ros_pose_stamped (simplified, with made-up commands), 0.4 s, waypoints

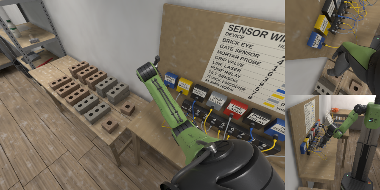R 562 -409 1141, 81 -24 -54, -58 -44 -68, 26, tips 15 19 124, 15 76 125, 6 44 74, -10 40 66. Base. Head -34 46. Camera 117 -45 1625, 58 -39 -72, -56 -83 0
pose: {position: {x: 0.5618, y: -0.4094, z: 1.1406}, orientation: {x: -0.715, y: 0.507, z: -0.456, w: 0.156}}
gripper: {position: 0.0257}
thumb: {thumb_x: 0.0146, thumb_y: 0.0189, thumb_z: 0.1241}
index: {index_x: 0.0150, index_y: 0.0755, index_z: 0.1255}
middle: {middle_x: 0.0060, middle_y: 0.0435, middle_z: 0.0742}
ring: {ring_x: -0.0099, ring_y: 0.0399, ring_z: 0.0662}
base: {forward: 0.0000, left: 0.0000, turn_left: 0.000}
head: {pan: -0.599, tilt: 0.800}

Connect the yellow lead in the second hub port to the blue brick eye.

pose: {position: {x: 0.5750, y: -0.3767, z: 1.1480}, orientation: {x: -0.710, y: 0.484, z: -0.470, w: 0.200}}
gripper: {position: 0.0258}
thumb: {thumb_x: 0.0144, thumb_y: 0.0188, thumb_z: 0.1242}
index: {index_x: 0.0149, index_y: 0.0752, index_z: 0.1255}
middle: {middle_x: 0.0058, middle_y: 0.0435, middle_z: 0.0741}
ring: {ring_x: -0.0099, ring_y: 0.0399, ring_z: 0.0655}
